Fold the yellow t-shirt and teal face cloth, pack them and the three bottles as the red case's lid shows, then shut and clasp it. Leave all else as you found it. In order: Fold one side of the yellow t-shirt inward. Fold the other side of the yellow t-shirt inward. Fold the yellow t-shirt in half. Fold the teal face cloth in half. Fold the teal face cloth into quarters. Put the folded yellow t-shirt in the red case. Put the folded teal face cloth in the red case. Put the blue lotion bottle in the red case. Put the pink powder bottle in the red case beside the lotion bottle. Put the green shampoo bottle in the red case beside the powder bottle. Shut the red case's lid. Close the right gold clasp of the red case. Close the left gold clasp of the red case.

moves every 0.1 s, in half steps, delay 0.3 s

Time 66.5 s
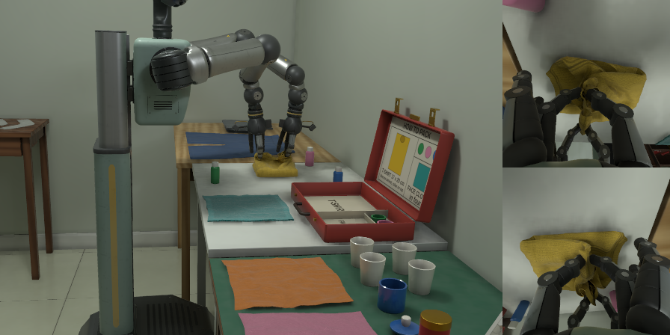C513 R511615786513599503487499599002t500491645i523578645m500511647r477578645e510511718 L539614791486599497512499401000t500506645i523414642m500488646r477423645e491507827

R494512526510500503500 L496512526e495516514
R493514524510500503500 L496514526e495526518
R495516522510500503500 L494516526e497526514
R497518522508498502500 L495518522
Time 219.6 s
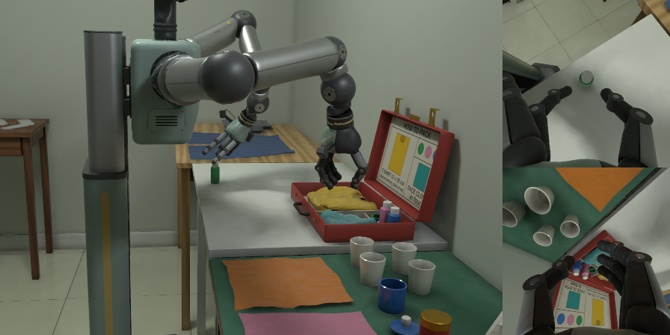C513 R556583572515596524417499556034t500473645i523525647m500525646r477525647e487519510 L477604732451582528549500587044t500532645i523398630m500470647r477400631e491492760

hold
hold
hold
L498500500
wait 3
L496506504
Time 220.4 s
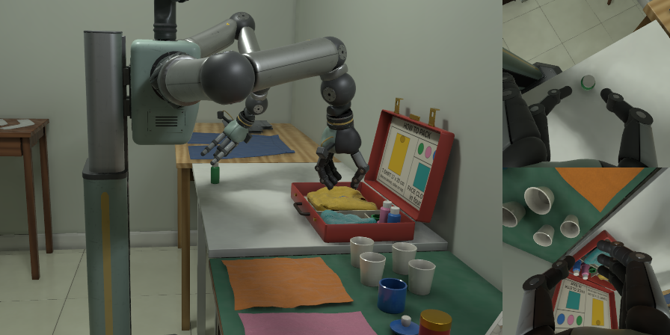C513 R556583572515596524417499556034t500473645i523525647m500525646r477525647e487519510 L476604733449582527546499589044t500532645i523398630m500470647r477400631e490493762

L492512507
L485518511
L483522513
L481526515498500500500
L483524515
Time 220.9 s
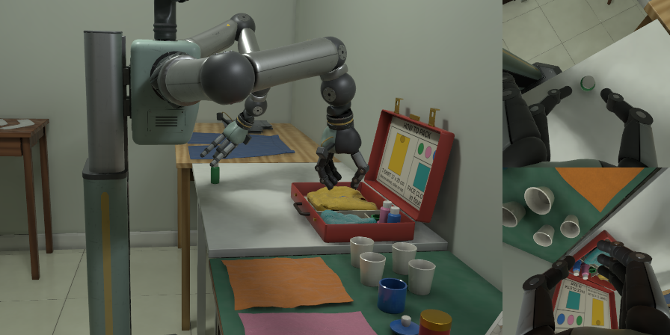C513 R556583572515596524417499556034t500473645i523525647m500525646r477525647e487519510 L474607734449582527546499589044t500532645i523398630m500470647r477400631e490495763

L485520513
L488514507
L494508504
L496502502
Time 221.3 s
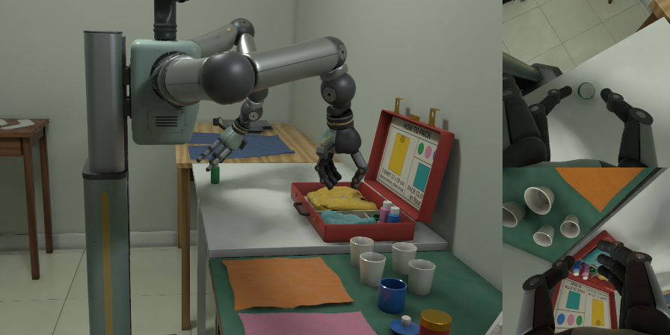C513 R556583572515596524417499556034t500473645i523525647m500525646r477525647e487519510 L471611736449582526546500589044t500532645i523398630m500470647r477400631e489498765

hold
hold
Lt500498500m500502500r500497498
Lt500495500m500506500
hold
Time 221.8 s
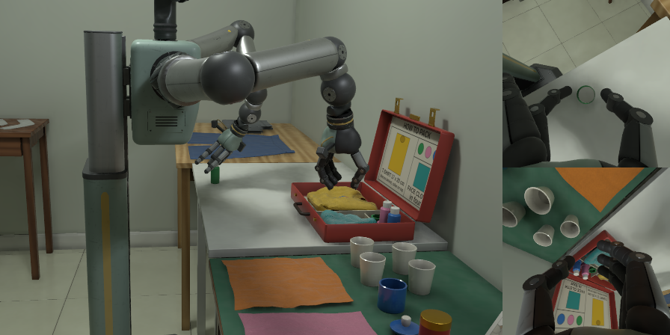C513 R556583572515596524417499556034t500473645i523525647m500525646r477525647e487519510 L470613737449582526546500589044t500532645i523398630m500470647r477400631e489500766

Lt500495500m500506500
Lt500495500m500506500
Lt500495500m500506500
Lt500495500m500506500
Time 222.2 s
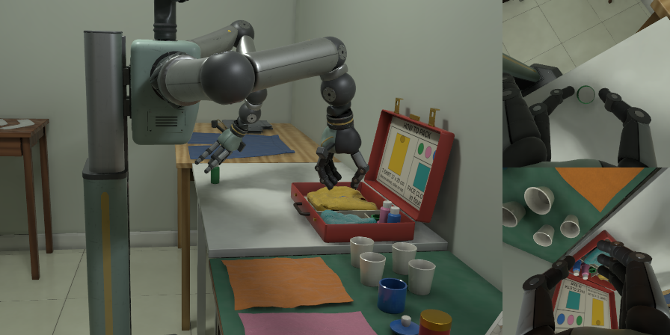C513 R556583572515596524417499556034t500473645i523525647m500525646r477525647e487519510 L470613737449582526546500589036t500528645i523398630m500475647r477398629e489500766

Lt500495500m500506500
Lt500495500m500506500
Lt500495500m500506500
Lt500498499m500504498
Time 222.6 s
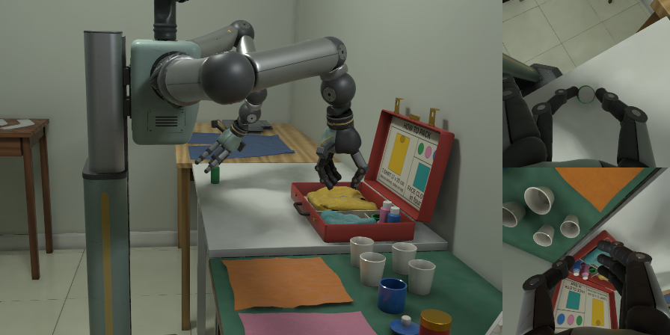C513 R556583572515596524417499556034t500473645i523525647m500525646r477525647e487519510 L470613737449582526546500589023t500522645i523398630m500482647r477397629e489500766

Lt500494498i500502501m500511495r500503503
Lt500489496i500505504m500518492r500506505
Lt500487495i500506505m500519491
Li500506505m500519492r500506505
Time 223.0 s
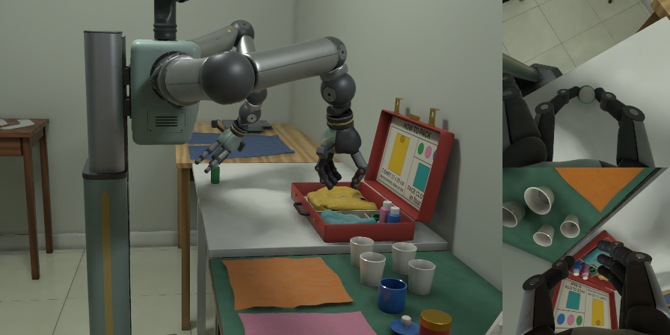C513 R556583572515596524417499556034t500473645i523525647m500525646r477525647e487519510 L470613737449582526546500589019t500521645i523398630m500484647r477398629e489500766

Li500506505r500506505
Li500507505r500507505
Li500507505r500507505
hold
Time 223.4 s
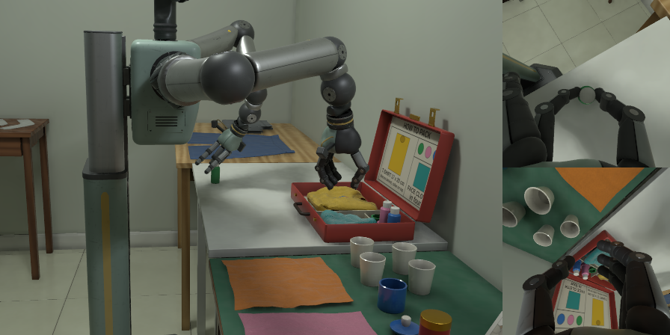C513 R556583572515596524417499556034t500473645i523525647m500525646r477525647e487519510 L470613737449582526546500589017t500520644i523404635m500485646r477404634e489500766

Li500506504r500505503
hold
hold
Li500501500r500504502
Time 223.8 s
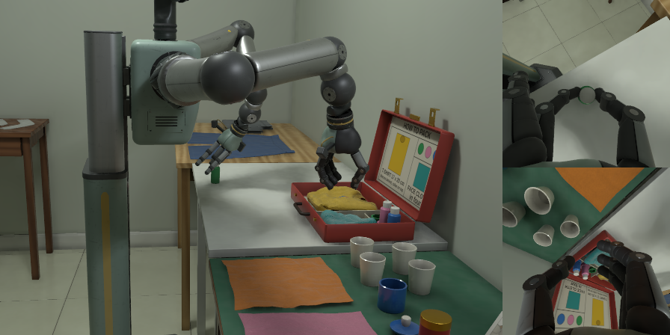C513 R556583572515596524417499556034t500473645i523525647m500525646r477525647e487519510 L470613737449582526546500589017t500520644i523412640m500485646r477411640e489500766

hold
hold
Li500503501r500504502
Li500504502
Li500505502
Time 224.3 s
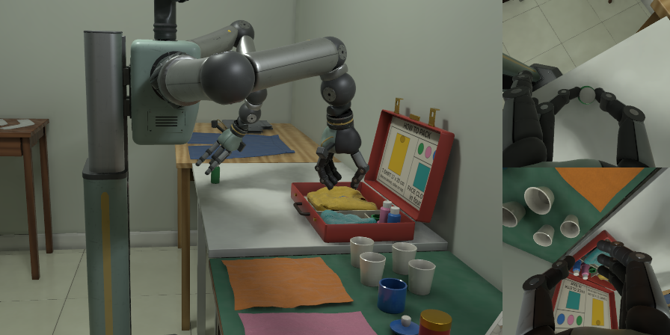C513 R556583572515596524417499556034t500473645i523525647m500525646r477525647e487519510 L470613737449582526546500589017t500520644i523415642m500485646r477416643e489500766

Li500505502r500502501
L500496500
L502484500
L506468498500502500500
L514462493500510500500
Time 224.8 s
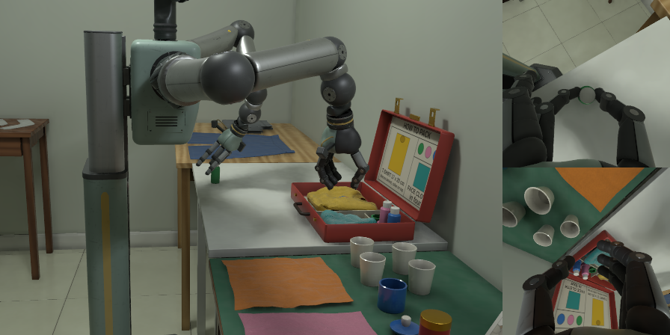C513 R556583572515596524417499556034t500473645i523525647m500525646r477525647e487519510 L470613737449582526546500589017t500520644i523421644m500485646r477420644e489500766

L527462488500518500500
L545466479500526500500
L558470474500530500500e538470432
L564476470500534500500e541470426
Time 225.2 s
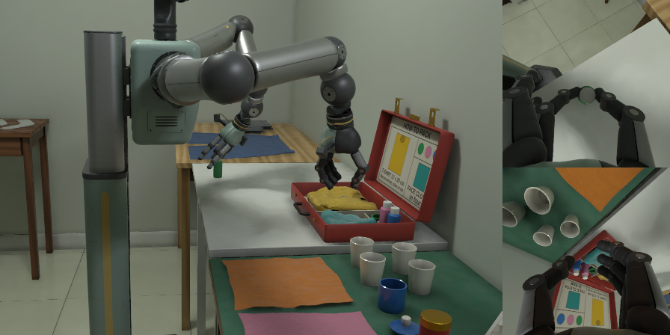C513 R555583572515596524417499556034t500473645i523525647m500525646r477525647e487519510 L474605736451582530552500585017t500520644i523422645m500485646r477420645e489494763

L564480472500534500500
L558484474500532500500e528476430
L550486475500532500500e521464423
L545488479500534498500e514468429
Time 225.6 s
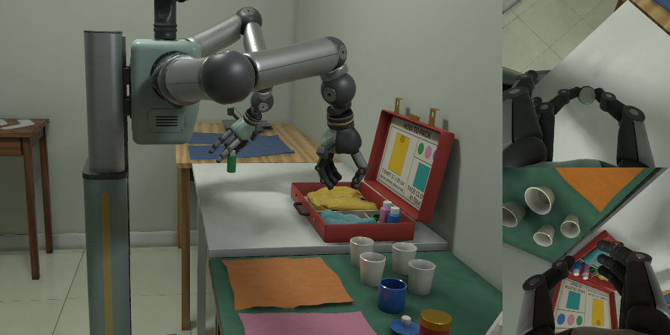C513 R556583572515596524417499556034t500473645i523525647m500525646r477525647e487519510 L487601730458582539569500572017t500520644i523422645m500485646r477420645e496489752

L541488481500534498500e509480444
L539488482500532500500e509488456
L537488484500532500500e506488460
L535492484500534498500e506490462
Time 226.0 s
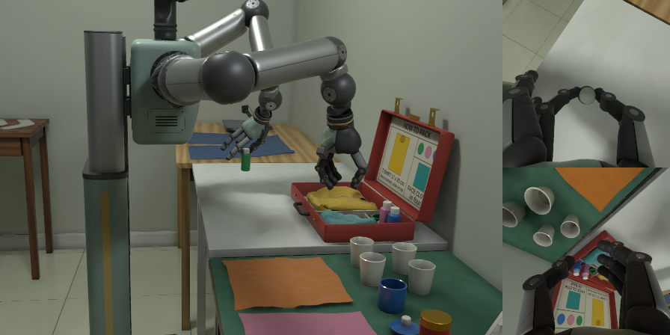C513 R556583571515596524417499556034t500473645i523525647m500525646r477525647e487519510 L498598725470582549585500553017t500520644i523422645m500485646r477420645e501483736

L535492482500534498500e504490464
L535490480500534500500e502490466
L535492480500534500500e502492468
L535494482500532498500e500490470
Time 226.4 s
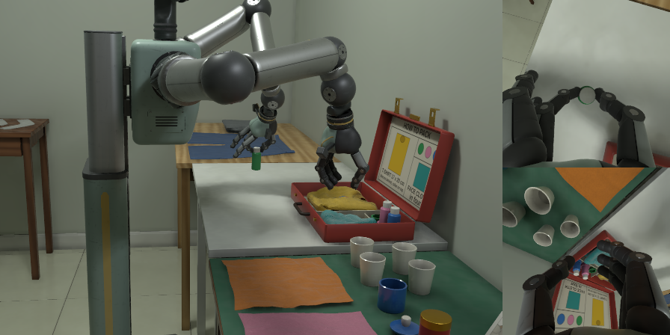C513 R556583572515596524417499556034t500473645i523525647m500525646r477525647e487519510 L507596722483582555595500530017t500520644i523422645m500485646r477420645e502480727

L533494482498532498500
L535492478498534500500
L536492476500534500500
L536494476500532498500
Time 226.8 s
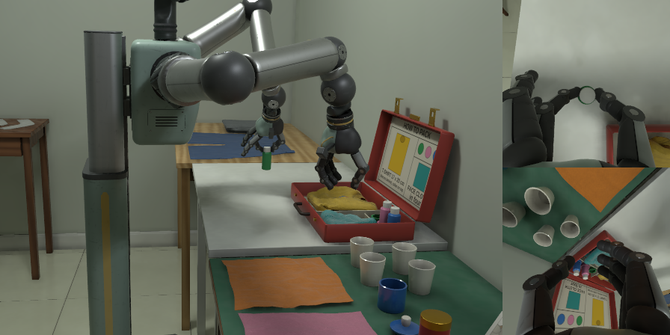C513 R556583571515596524417499556034t500473645i523525647m500525646r477525647e487519510 L516594717497582557600500505017t500520644i523422645m500485646r477420645e502478720

L536494474500532498500
L538494470500534500500
L538494468500534500500
L536494468500532498500
